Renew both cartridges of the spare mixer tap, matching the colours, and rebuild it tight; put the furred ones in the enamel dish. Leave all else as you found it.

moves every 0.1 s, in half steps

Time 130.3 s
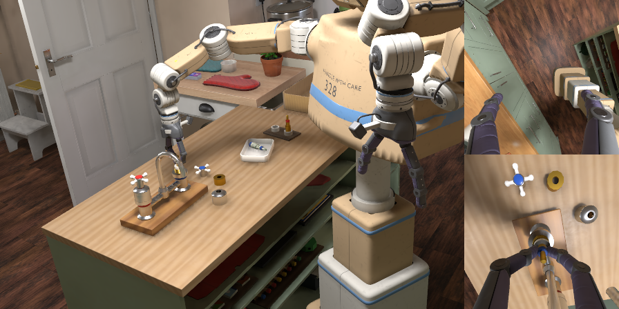C527 R432720678502600497565497424008t500488645i500513646e476625697 L559634470498600499451500587126t500575646i500426647e605567502

R505498502
R505494502
R505494502
R505494502
hold
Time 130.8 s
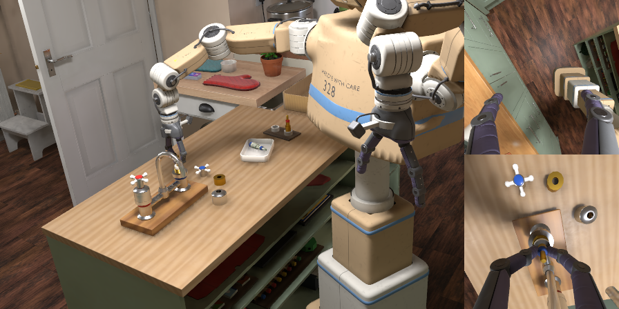C527 R432719678503600497565496424008t500488645i500513646e476625698 L558633470498600499451500587126t500575646i500426647e605567502

hold
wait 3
Rt500516492i500475488
Rt500499500i500499500
Rt500498500i500502500
Rt500497500i500504500
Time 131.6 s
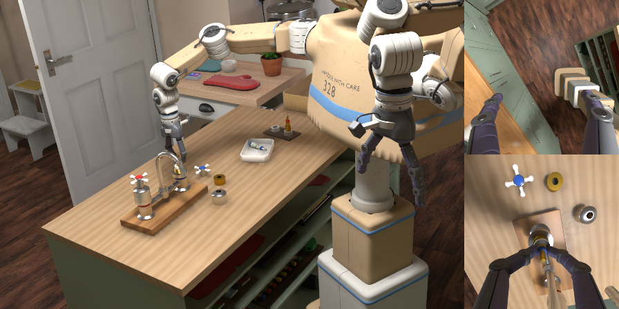C527 R432719678503600497565496424013t500486645i500515647e476625698 L559633470498600499451500587126t500575646i500426647e606567502

Rt500490500i500510500
Rt500475500i500523499
Rt500480501i500519500
Ri500512500
hold
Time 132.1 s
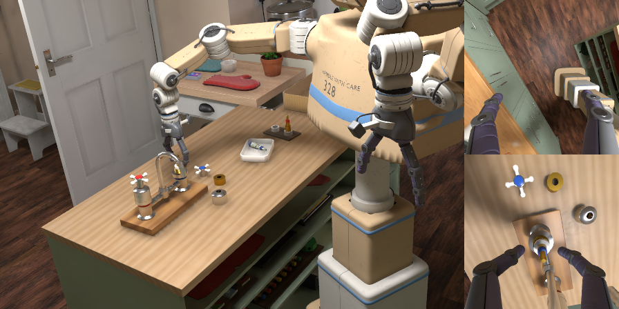C527 R432719678503600497565496424056t500463646i500536646e476625698 L559633470498600499451500587126t500575646i500426647e605567502

hold
R504490500
R504478500501500502500
R503462501504494502500
R505444502505486504500
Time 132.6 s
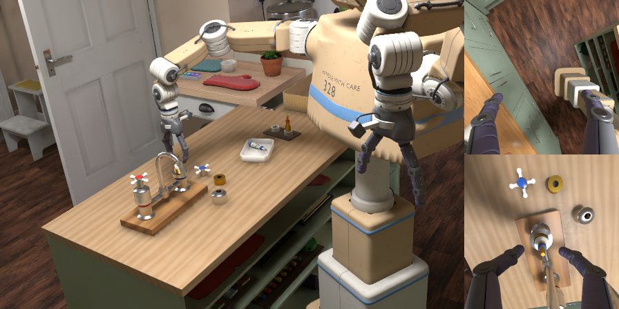C527 R432714678501600499568498426057t500463646i500536647e477622699 L559633470498600499451500587126t500575646i500426647e605567502

R517450506503466505500
R534476515501444502500
R551506524502428499500
R563524531502418499500
R570532534500414500500e533502550
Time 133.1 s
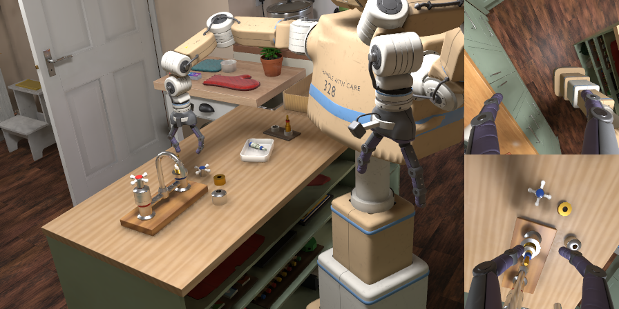C527 R444713684500600501597500476057t500463646i500536647e482619710 L559633470498600499451500587126t500575646i500426647e605567502

R573534535499414498500
R569534532499416498500
R563536531500418500500
R554540527500418500500
R547548522500416500500e521526520
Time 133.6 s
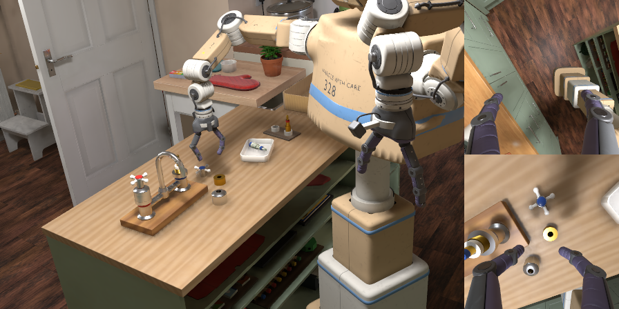C527 R460724692500600500586500551057t500463646i500537647e491622722 L559633470498600499451500587126t500575646i500426647e605567502

R537556516500416500500e511528507
R525560511500418500500
R516554507498430501500
R508540502498450501500
R505524502500472500500
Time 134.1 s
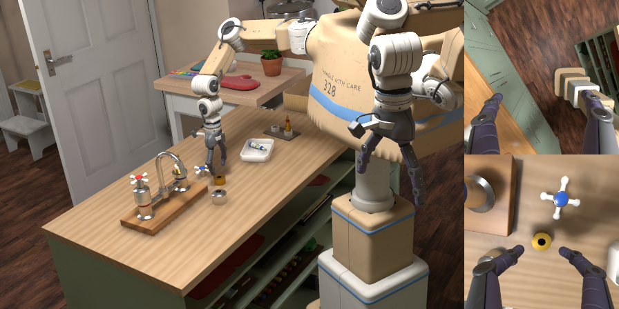C527 R464738694500600500541500591057t500463646i500537647e491628722 L559633470498600499451500587126t500575646i500426647e605567502

R502508499500488500500
hold
hold
hold
R503506501
R503516501
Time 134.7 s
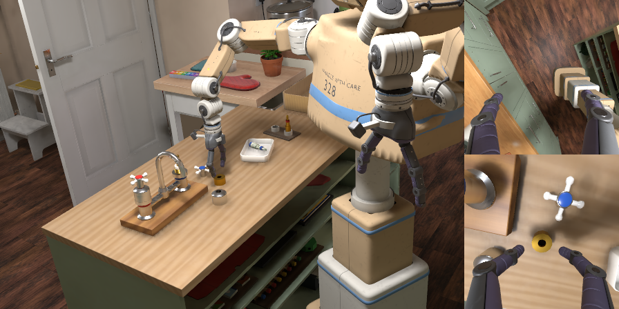C527 R464739694500600500539500592057t500463646i500537647e490629721 L559633470498600499451500587126t500575646i500426647e605567502

R503528501
R503536501
R504532500
R503522498
hold
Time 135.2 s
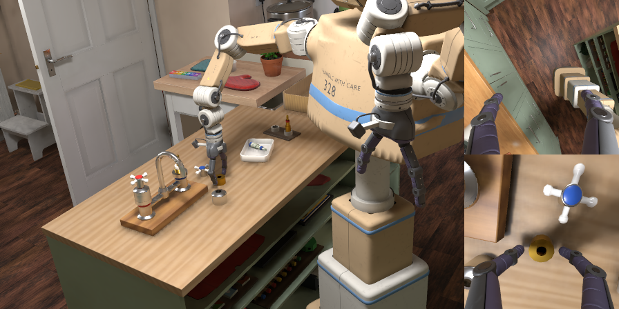C527 R464747695500600500539500592057t500463646i500537647e488633717 L559633470498600499451500587126t500575646i500426647e605567502

hold
hold
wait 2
R500498500
hold
hold
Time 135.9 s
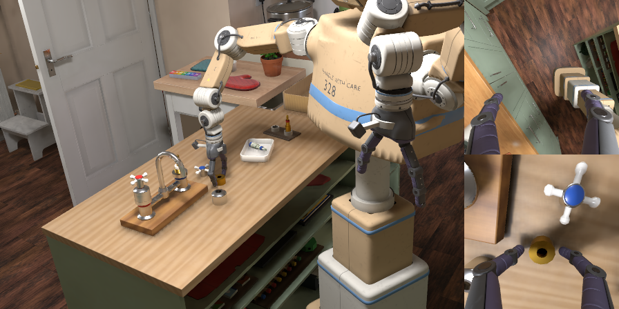C527 R464748694500600500539500592057t500463646i500537647e488633717 L559633470498600499451500587126t500575646i500426647e605567502

hold
Rt500505500i500495500
hold
Rt500505500i500495500
Rt500505500i500495500
Rt500505500i500495500
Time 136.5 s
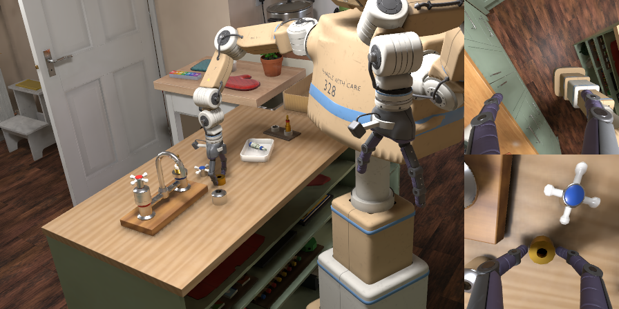C527 R464748694500600500539500592044t500470646i500530647e488633717 L559633470498600499451500587126t500575646i500426647e605567502

Rt500506500i500495500
Rt500506500i500495500
Rt500505498i500493498
Rt500515495i500477493
Rt500524490i500464484
